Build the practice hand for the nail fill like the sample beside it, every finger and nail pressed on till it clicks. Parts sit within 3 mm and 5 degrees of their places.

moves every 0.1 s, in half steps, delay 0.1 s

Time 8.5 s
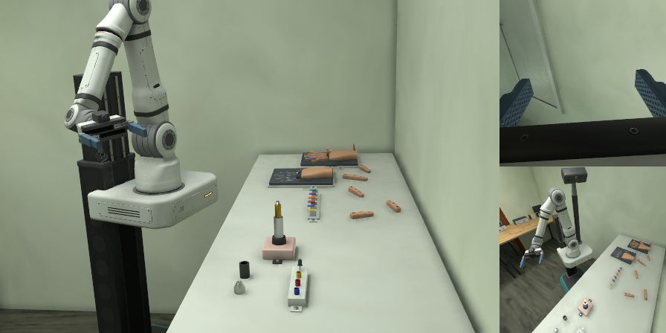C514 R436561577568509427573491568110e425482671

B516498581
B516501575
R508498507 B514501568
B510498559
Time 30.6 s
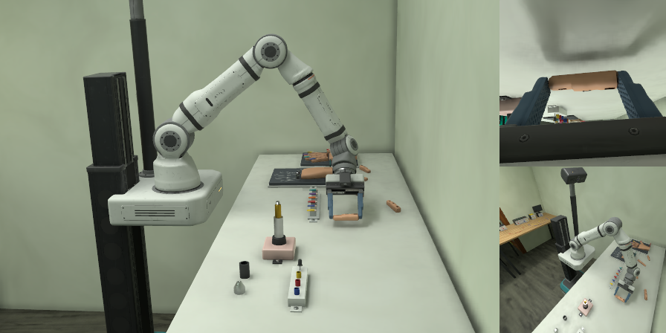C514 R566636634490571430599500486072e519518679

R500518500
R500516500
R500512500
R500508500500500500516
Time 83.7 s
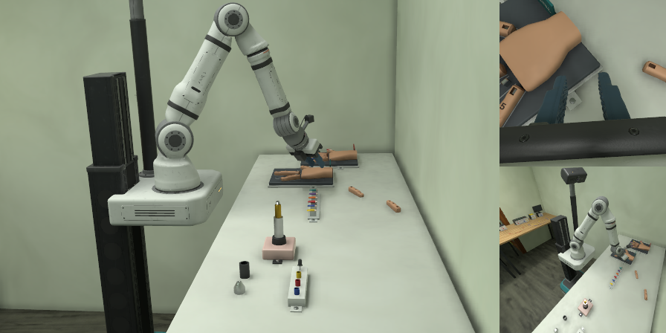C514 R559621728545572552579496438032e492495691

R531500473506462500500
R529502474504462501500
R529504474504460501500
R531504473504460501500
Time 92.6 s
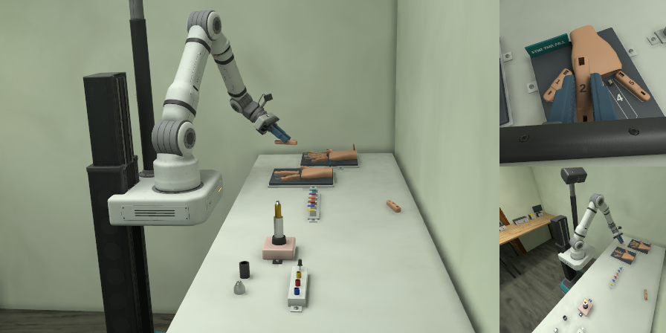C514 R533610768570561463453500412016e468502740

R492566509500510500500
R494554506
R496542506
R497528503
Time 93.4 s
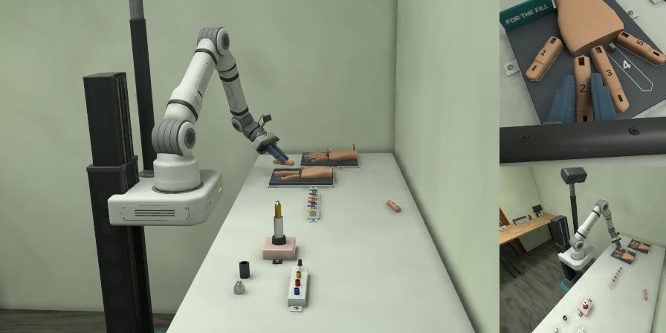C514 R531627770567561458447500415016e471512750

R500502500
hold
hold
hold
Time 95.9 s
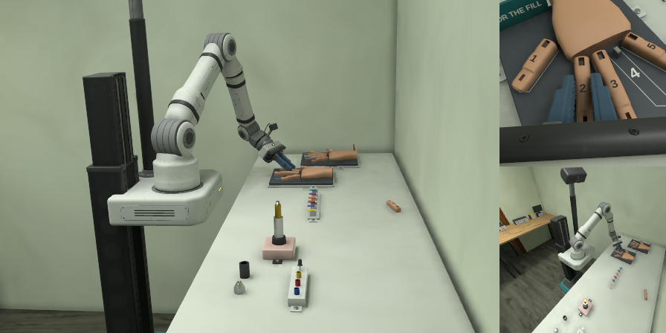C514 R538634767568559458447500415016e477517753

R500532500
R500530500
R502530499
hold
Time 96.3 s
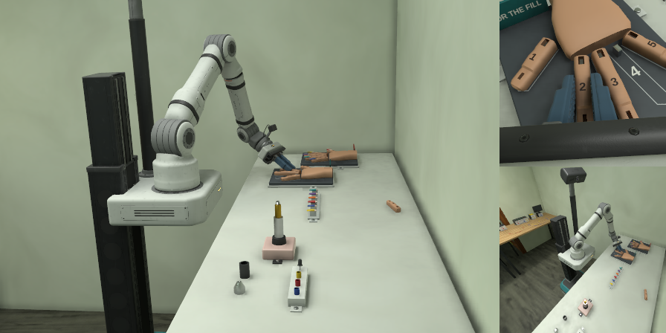C514 R537635767569558457447500415016e477518753

hold
R502526499
R502522499
R502518499
R502512499
R502508499
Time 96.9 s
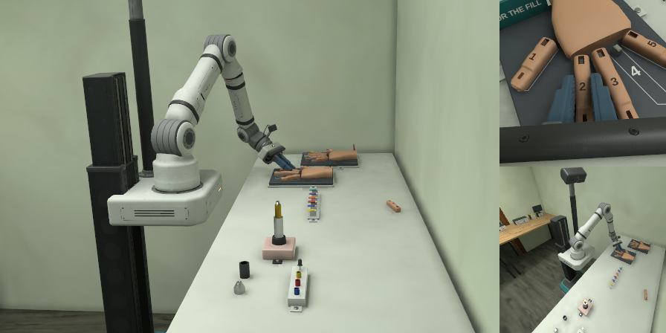C514 R537635767569559457447500415016e477518753

R502502499
R502500499
R502498499
R502496499
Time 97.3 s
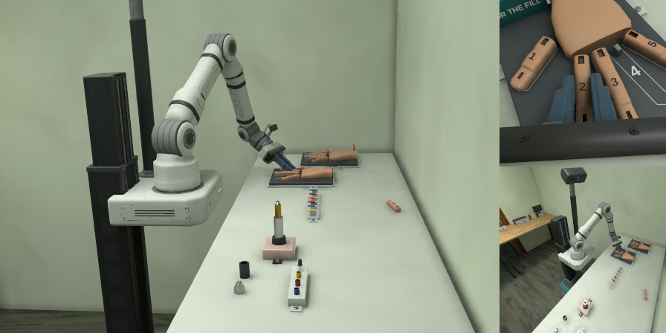C514 R537635767568560458447500415016e477517752

hold
R500494500
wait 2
R500494500500500500510
R500494500500500500505
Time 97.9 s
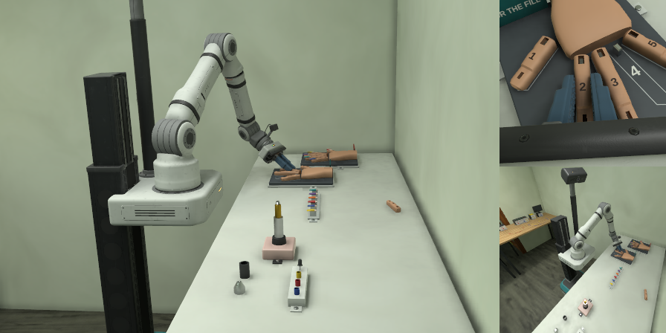C514 R537635767567561458447499415016e477517752

hold
hold
hold
hold
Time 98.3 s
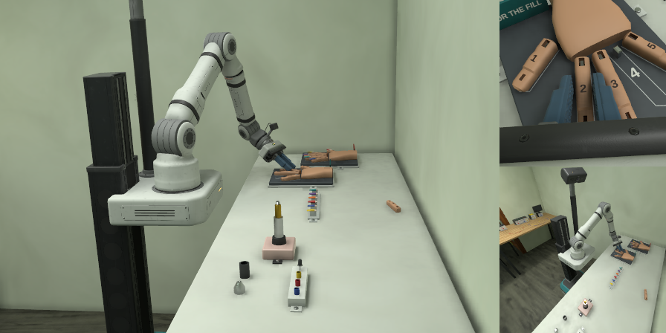C514 R537634767567561458447500415021e477516751

hold
R499490498
R501478497
R504466494
R511464488500502500510
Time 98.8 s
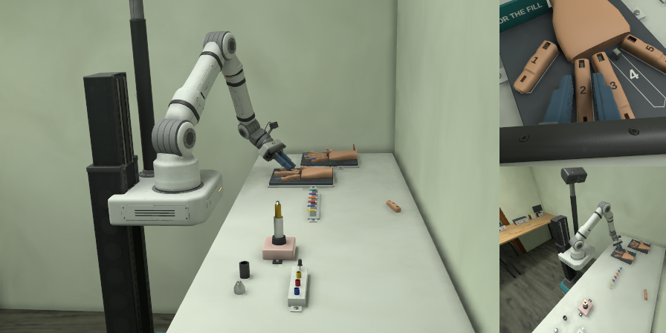C514 R538631766567561458447499415021e476514749

R521464474500506500500
R533468458500510500500
R543474444500514500500
R550480435500516500500
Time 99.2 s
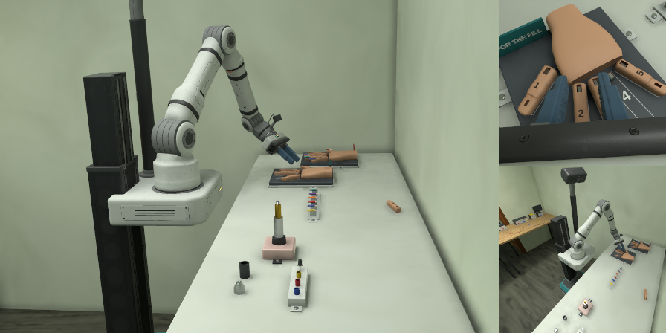C514 R543624760565561455443500418031e479509743

R557486424500518500500
R564490418500522500500
R566494413498526501500
R568496413497528499500
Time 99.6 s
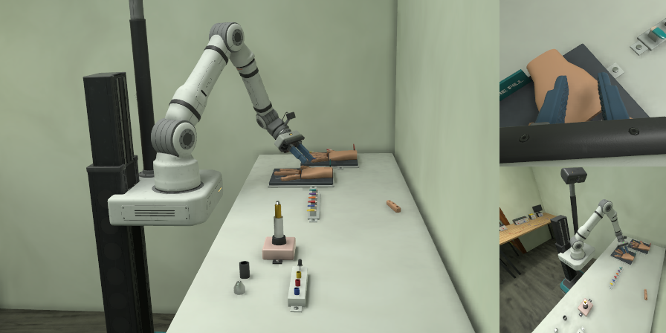C514 R555621744558562446432499427031e487509735

R568498413499528498500
R568498413499528498500
R568500411499530498500
R568500411499530498500
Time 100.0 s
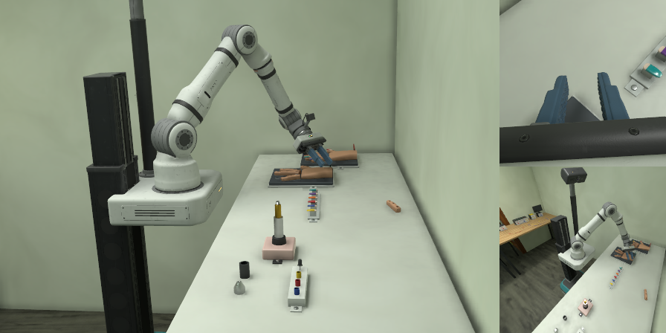C514 R569621726546561435419499442031e499512728

R566500413500530500500
R566500413500528500500
R566504413499528498500
R566506413499528498500
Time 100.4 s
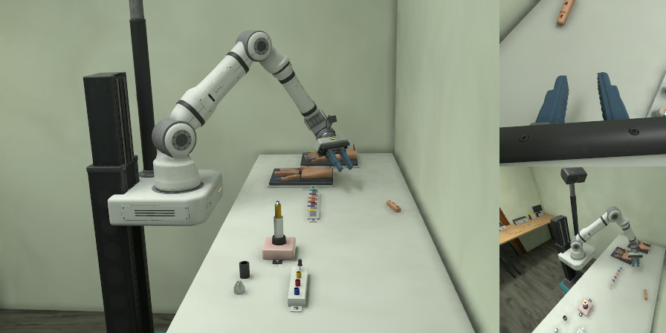C514 R581621711533561428409499458031e507516722

R565510416500526500500
R562512421500522500500
R554516428497518499500
R548518436497514499500
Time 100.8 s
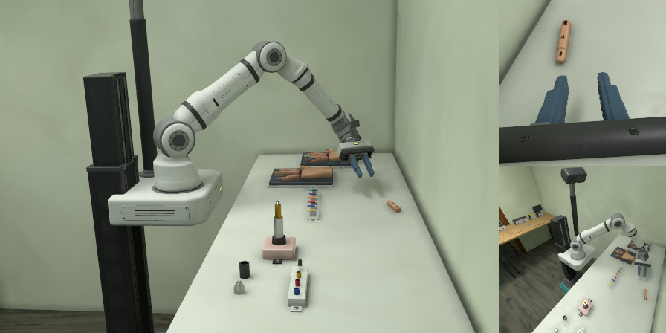C514 R595623693519561423403500476031e519525714

R541522447499510498500
R536522455500508500500
R527520466500506500500
R520518472500504500500
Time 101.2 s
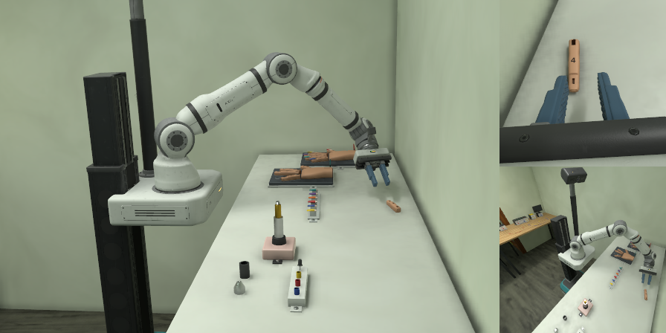C514 R604628681511560421401500485031e527536707

R513514483
R507510489
R504504494
hold
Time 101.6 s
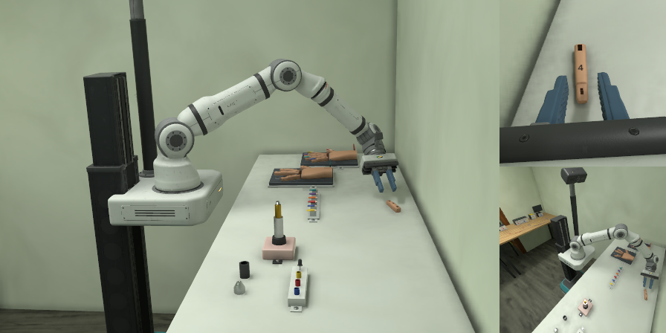C514 R607631677510560421401500487031e529539706

hold
hold
R502506493500502500500
R503512484
R505518475498502501500
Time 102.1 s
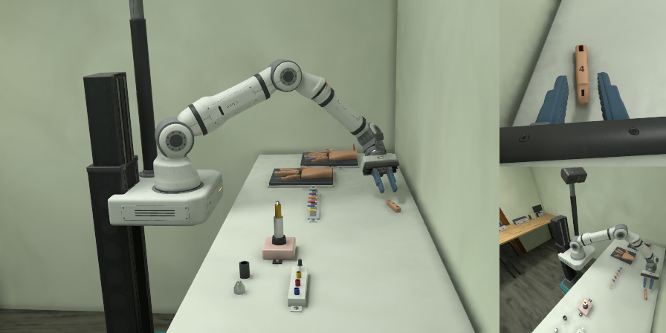C514 R607632676510560421401500487031e530540705

R506520473498502501500
R505522471
R505520471
R502518474
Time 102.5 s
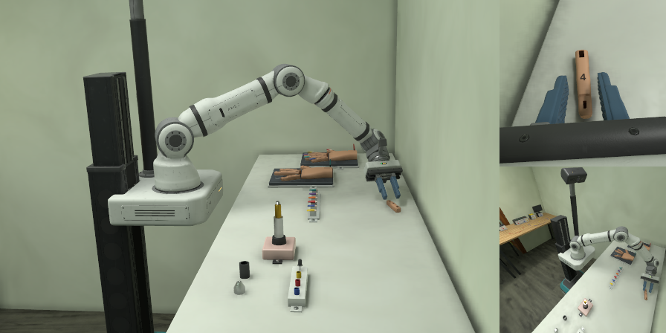C514 R608636671509560420401499488031e531543703

R502516480
R502510487
R501506491
hold
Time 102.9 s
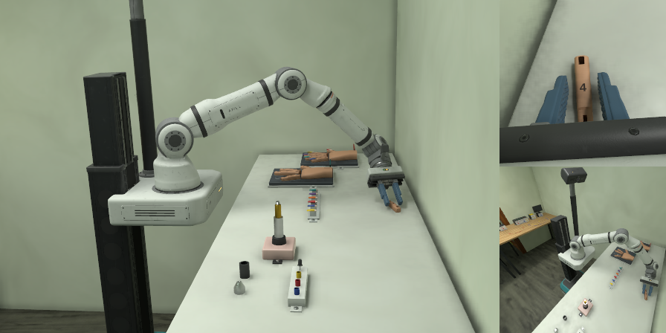C514 R609639667509560420401499488031e533545701

hold
R500500500500500500469
hold
hold
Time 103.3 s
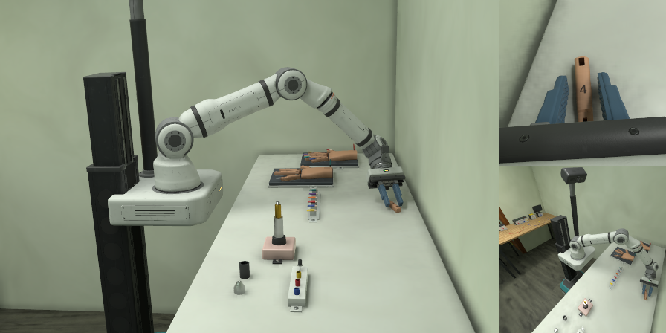C514 R609639666509560420401499488028e533545701

hold
hold
hold
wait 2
R499490498
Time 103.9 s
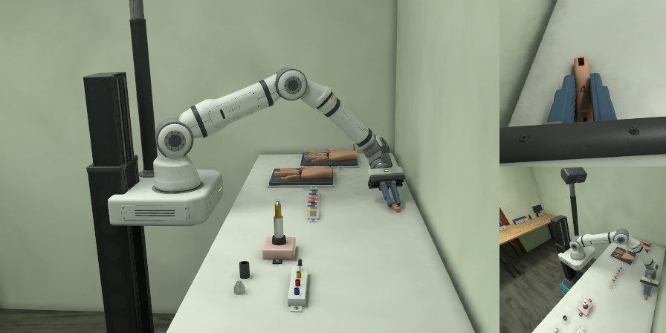C514 R609639666509560420401499488015e533545701

R497480499
R498466501
R499458503500498500500
R496446506500494500500
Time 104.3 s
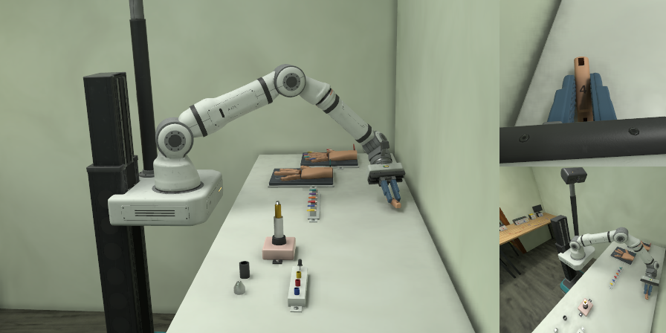C514 R609634667509560420401499488015e531541700

R490436509500490500500
R481428519500486500500
R470426531500482500500
R454434547500476500500
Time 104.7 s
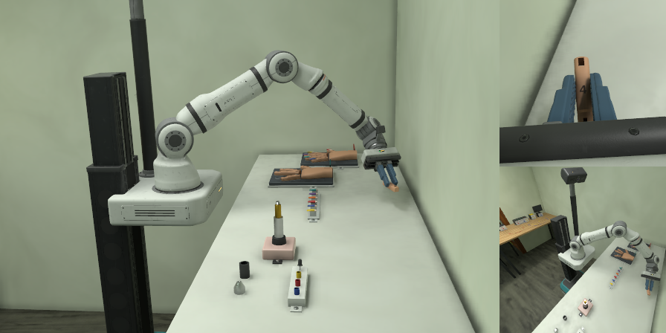C514 R605620670517560422402499478015e523527701

R441446564500470500500
R429468574498466501500
R424486577500464500500
R426498577501464502500
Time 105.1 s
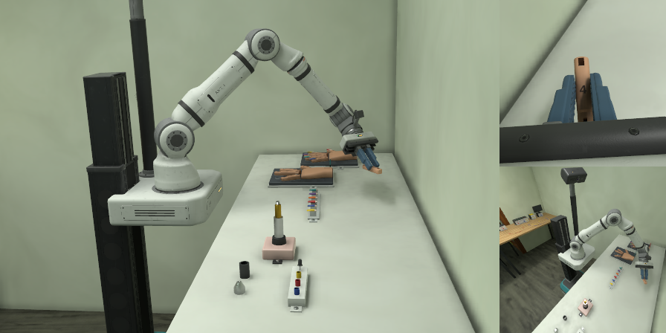C514 R592612684536559428410499456015e509511706

R428498576501462502500
R430500575500462500500
R429500574502462499500
R431502571503462501500
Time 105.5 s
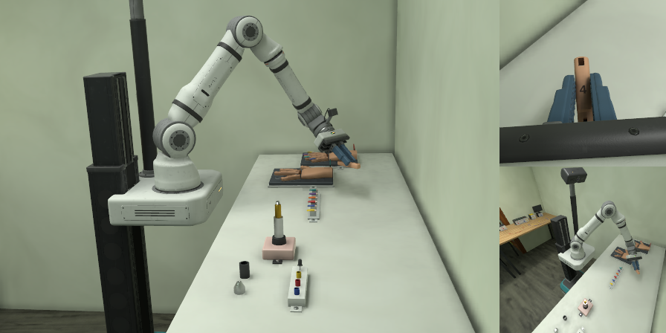C514 R577612700554560440426500433015e496502711

R431500571501462502500
R431500573500462500500
R432500575500462500500
R429500574501460502500
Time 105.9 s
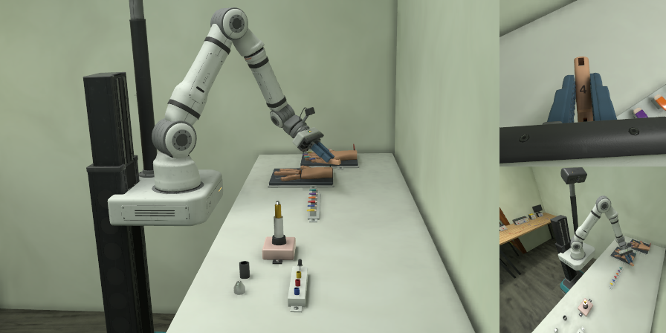C514 R563612715568560457447500415015e485496714

R427500574501460502500
R424500577501462502500
R425502581500462500500
R425506581502464499500
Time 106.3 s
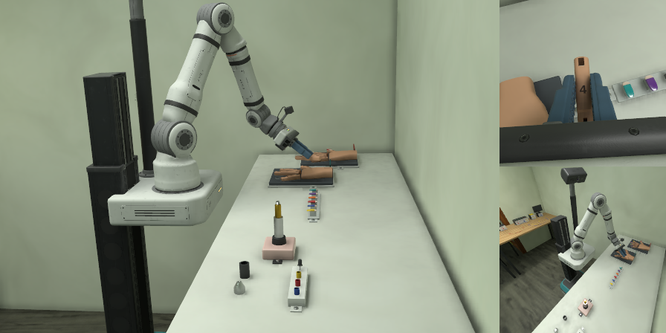C514 R547612731577560478472499404015e474492716

R426514577502466499500
R434524570502472499500
R444532560500476500500
R457540548500482500500
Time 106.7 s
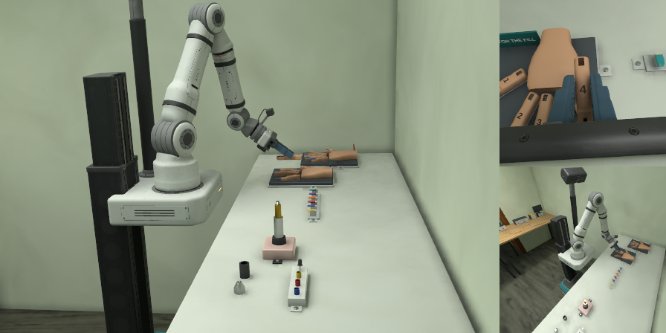C514 R533616745580560494493500400015e469493723

R468542536500486500500
R479538526500492500500
R487532517501496502500
R490524509
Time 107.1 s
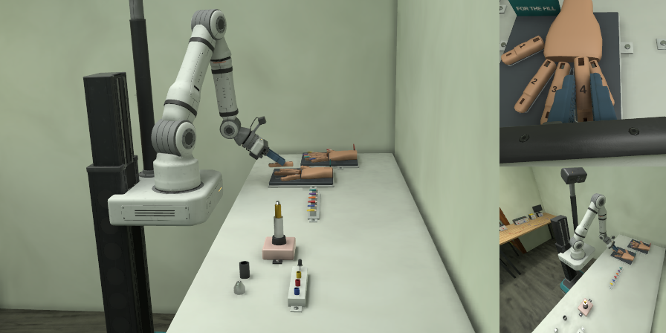C514 R528624751580560500500500400015e470498732

R494516506500498500500
R497510503
R500506500
R500504500
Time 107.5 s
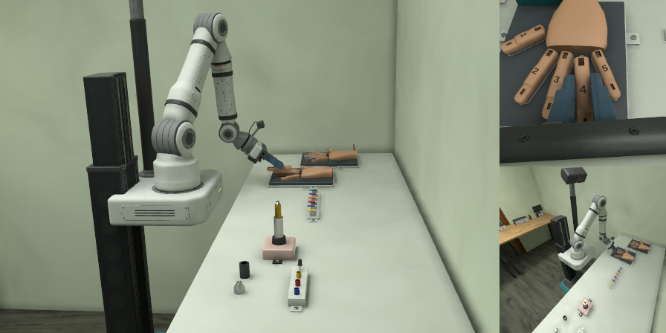C514 R527627752580560501501500400015e471500735

hold
hold
hold
R508502499
R515502499500502500500
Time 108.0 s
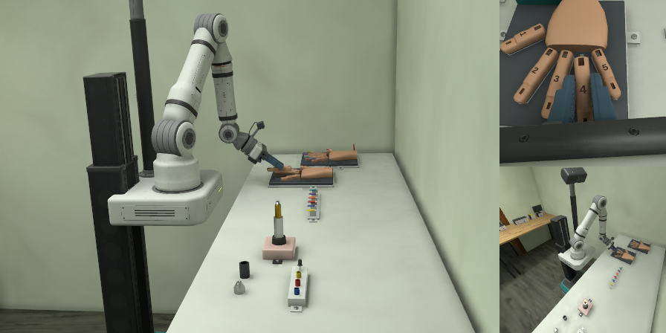C514 R527627752580560501501500400015e471501735

R521504500
R523506501500502500500
R523508501
R519508500
